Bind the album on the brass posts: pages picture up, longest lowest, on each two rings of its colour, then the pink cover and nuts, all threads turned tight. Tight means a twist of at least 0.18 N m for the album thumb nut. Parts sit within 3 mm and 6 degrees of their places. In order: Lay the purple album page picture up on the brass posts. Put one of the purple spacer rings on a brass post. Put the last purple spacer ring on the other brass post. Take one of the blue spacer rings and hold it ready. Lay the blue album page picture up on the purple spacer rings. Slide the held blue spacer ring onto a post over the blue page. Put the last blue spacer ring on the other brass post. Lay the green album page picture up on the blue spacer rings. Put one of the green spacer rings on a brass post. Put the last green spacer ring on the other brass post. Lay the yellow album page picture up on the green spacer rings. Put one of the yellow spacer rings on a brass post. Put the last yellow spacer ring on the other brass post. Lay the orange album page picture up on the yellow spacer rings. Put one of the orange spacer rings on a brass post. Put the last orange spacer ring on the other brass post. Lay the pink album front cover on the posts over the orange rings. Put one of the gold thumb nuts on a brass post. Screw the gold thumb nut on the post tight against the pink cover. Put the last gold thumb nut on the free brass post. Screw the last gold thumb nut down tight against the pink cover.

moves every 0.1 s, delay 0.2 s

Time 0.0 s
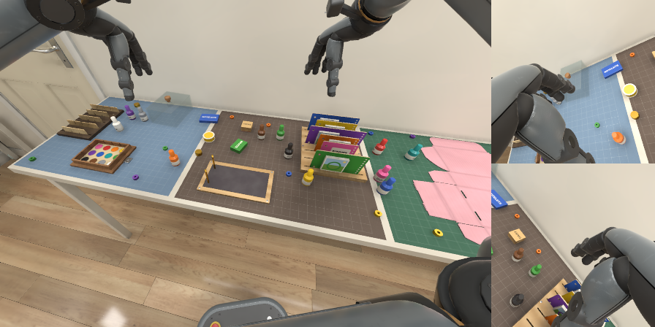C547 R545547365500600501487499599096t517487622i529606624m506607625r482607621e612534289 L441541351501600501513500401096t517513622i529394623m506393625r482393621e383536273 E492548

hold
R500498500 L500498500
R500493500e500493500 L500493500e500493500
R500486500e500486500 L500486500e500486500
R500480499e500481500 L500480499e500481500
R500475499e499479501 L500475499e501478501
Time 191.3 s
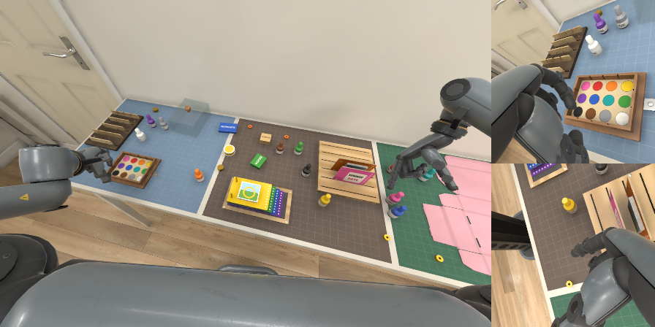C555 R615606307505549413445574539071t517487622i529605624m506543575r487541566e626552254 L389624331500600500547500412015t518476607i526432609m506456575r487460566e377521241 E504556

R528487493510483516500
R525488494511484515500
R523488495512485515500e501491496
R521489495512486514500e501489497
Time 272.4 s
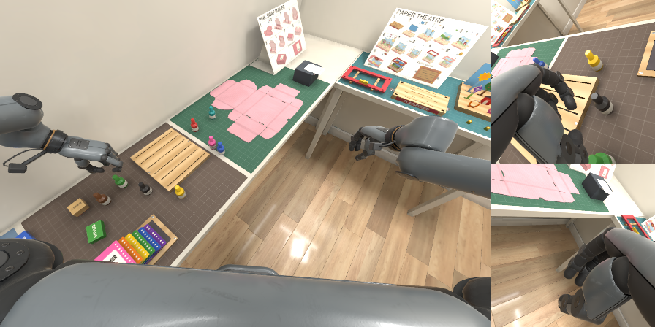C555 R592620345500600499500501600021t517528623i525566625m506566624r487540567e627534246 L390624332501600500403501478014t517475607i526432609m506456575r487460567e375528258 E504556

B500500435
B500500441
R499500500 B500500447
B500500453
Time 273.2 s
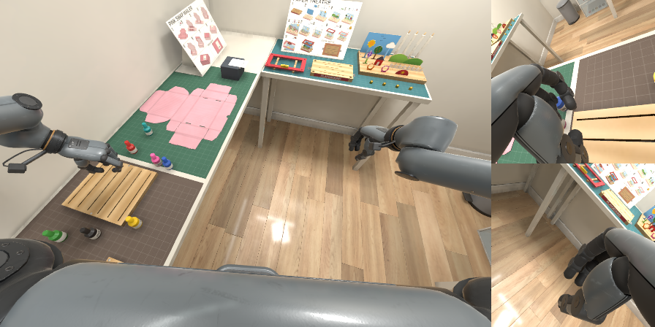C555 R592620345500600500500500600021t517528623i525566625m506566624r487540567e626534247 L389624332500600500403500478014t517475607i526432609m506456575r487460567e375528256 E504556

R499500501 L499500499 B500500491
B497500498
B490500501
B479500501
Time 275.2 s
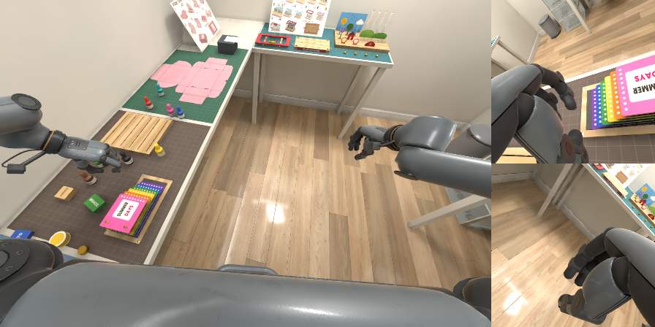C555 R592619346500600500500500600021t517528623i525566625m506566624r487540567e627534247 L389623332501600501403501478014t517475607i526432609m506456575r487460567e376528258 E504556

B501500511
B500500523
B500500536
R498498498 L497499497 B500500546
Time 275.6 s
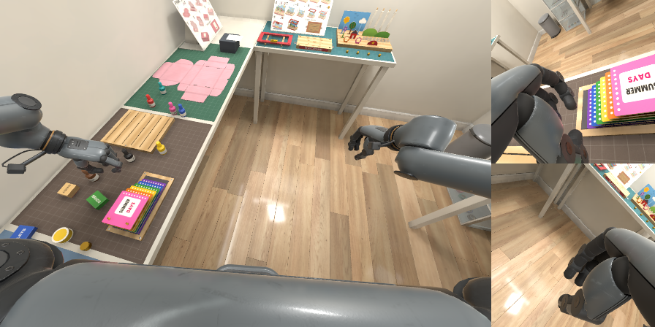C555 R592620345500600499500501600021t517528623i525566625m506566624r487540567e627534244 L389624331500600500403500478014t517475607i526432609m506456575r487460567e375527258 E504556

R498499500 B500500555
B500500562
R499500501 L500501500 B500500568
R499500500 L500500499 B500500573
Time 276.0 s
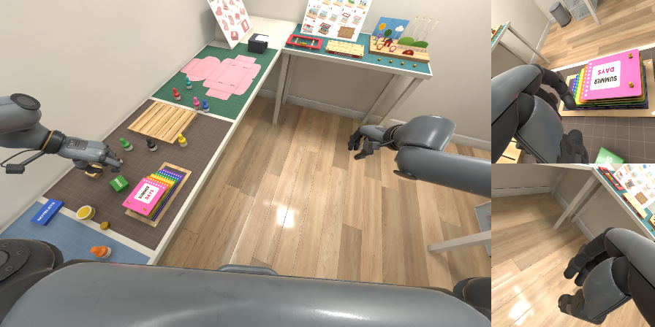C555 R592619346500600500500500600021t517528623i525566625m506566624r487540567e627534243 L389624331500600500403501478014t517475607i526432609m506456575r487460567e376527260 E504556

B500500577
B500500580
B500500581
L500500500 B500500581
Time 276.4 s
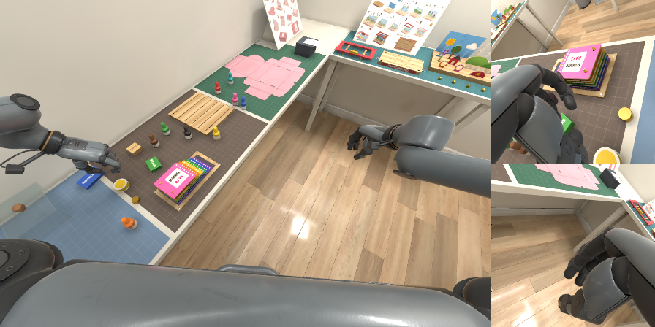C555 R591620346500600500500500600021t517528623i525566625m506566624r487540567e627535246 L389624331500600500403500478014t517475607i526432609m506456575r487460567e375527257 E504556

B500500579
B500500575
B500500570
B500500563
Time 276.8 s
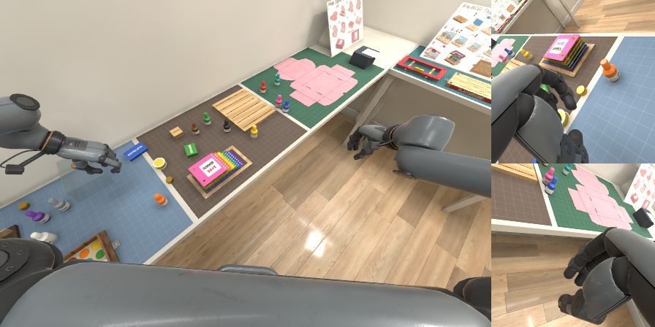C555 R591620346500600499500501600021t517528623i525566625m506566624r487540567e627535243 L389624331501600500403501478014t517475607i526432609m506456575r487460567e377527261 E504556

B500500555
B500500546
L501499501 B500500536
R502500499 B500500526
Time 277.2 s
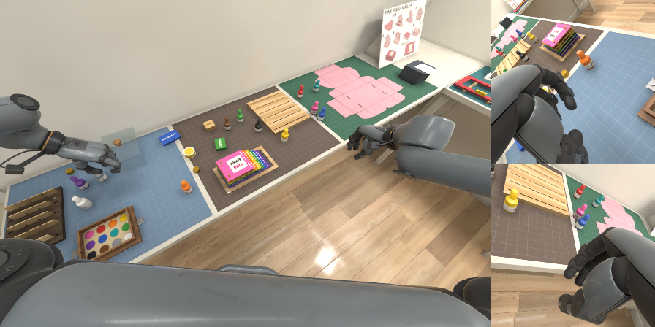C555 R591620346500600499500501600021t517528623i525566625m506566624r487540567e627535244 L389624331501600500403501478014t517475607i526432609m506456575r487460567e376527259 E504556

L502500501 B500500515
R502500499
hold
hold
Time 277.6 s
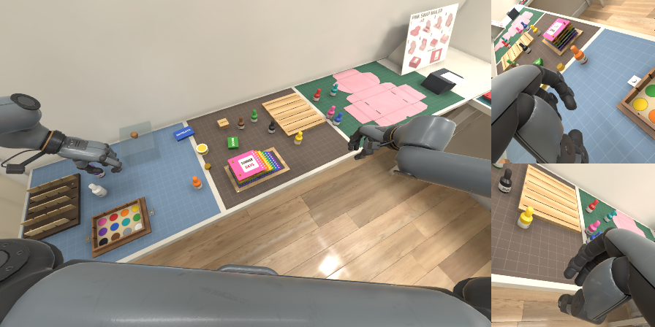C555 R592619346500600499500501600021t517528623i525566625m506566624r487540567e627534246 L389624331501600500403501478014t517475607i526432609m506456575r487460567e376527258 E504556

hold
hold
hold
Lt500501502i500497503m500500502
Lt499508510i501488512m500498516
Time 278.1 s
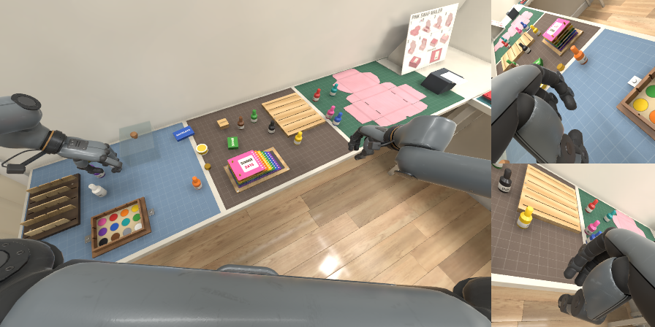C555 R592620346500600500500500600021t517528623i525566625m506566624r487540567e627534246 L389624331500600500403501478014t517475607i526432609m506456575r487460567e376527257 E504556

Lt499522515i502474515m500482537
Lt500530512i502472510m500450545
Lt501528504i502479502m500442530
Lm500461510
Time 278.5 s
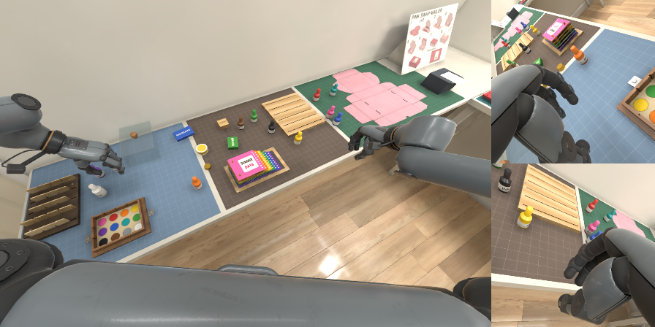C555 R592620346500600500500500600021t517528623i525566625m506566624r487540567e627534246 L389624331500600500403501478033t516485618i527418622m506453594r487460567e375527257 E504556

Li500495499m500480500
Li500496499
Lt500501500
Li500499500
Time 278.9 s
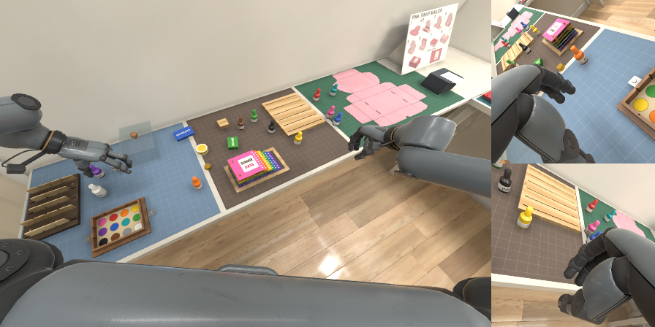C555 R592620346500600500500500600021t517528623i525566625m506566624r487540567e627534246 L389624331500600500403501478096t517512622i529396624m506397624r487460567e376527257 E504556

hold
Lt500499500i500504501m500502500
L496499502500495500500t500493502i499512501m500507500
L491498506500488500500t500488502i499512501m500512500
L485498510500480500500t500486501i499513500m500513500
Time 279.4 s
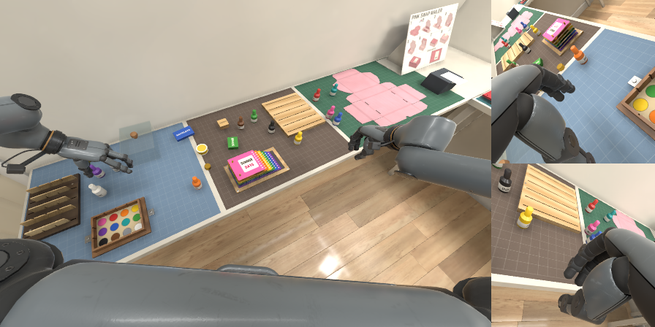C555 R592620346500600500500500600021t517528623i525566625m506566624r487540567e627534246 L389624331500600500403501478096t517513622i529395624m506393624r487460567e376527257 E504556

L479497513500472500500i499512500m500512500
L475496515500467500500i499512500m500512500
L474496516500466501500i499512500m500512500
L474497516500466501500t499497498i500505500m500512500
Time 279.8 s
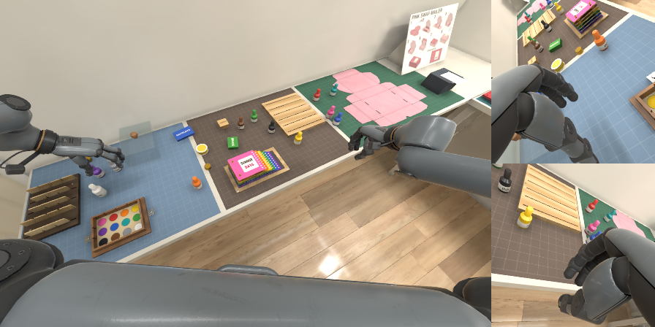C555 R592620346500600500500500600021t517528623i525566625m506566624r487540567e627534246 L383623335501600500413501451072t517499625i527412625m506409624r487460567e376526255 E504556

L475498516500465501500t499492500i500505500m500505500
L475501516500465501500t500488500i500503500m500505500
L475502515500466501500t500488500
L478503513501470501500t500498500i500502500m500503500r500500499
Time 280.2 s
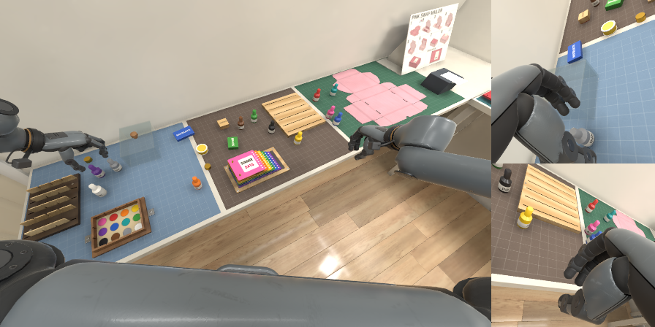C555 R592620346500600500500500600021t517528623i525566625m506566624r487540567e627534246 L372621342500600500448500414054t517493624i526422625m506422624r487460567e376524253 E504556

L483503511501475501500t500496500i500504500m500504500r500500497
L485503510501478501500i500501500m500501500r500500501
L486504510501478501500t500496500i500501500m500501500r500500501
L486505509500478500500t500498500i500498500m500498500
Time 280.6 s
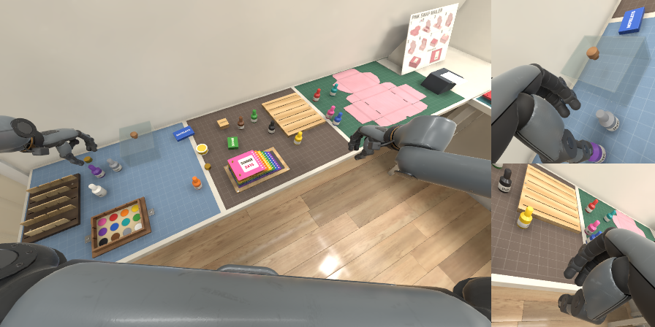C555 R592620346500600500500500600021t517528623i525566625m506566624r487540567e627534246 L362623348500600500491500400042t517485624i526426625m506426624r487460565e376524253 E504556

L487506509500478500500
L484507510501476501500
L481509512501471501500
L478511514500466501500
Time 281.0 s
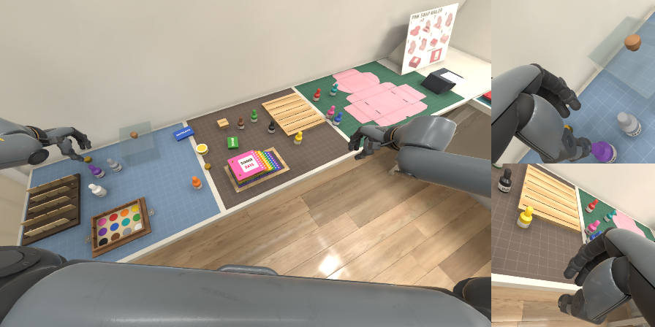C555 R592620346500600500500500600021t517528623i525566625m506566624r487540567e627534246 L356624352500600500523499403039t517481624i526426625m506425624r487460566e375527254 E504556

L478513514500465501500
L479514514501465501500
L480515513500465501500e504528527
L480517513500465500500
